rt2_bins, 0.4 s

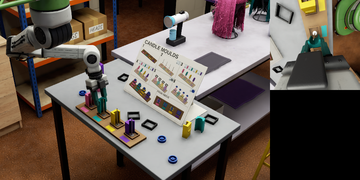R 566 55 944, 0 -21 -98, -100 0 0, 38. Base. Camera -291 -1131 1944, 57 62 -54, 74 -67 0

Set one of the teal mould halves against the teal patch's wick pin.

0 127 125 123 128 128 128 180 128 128 128
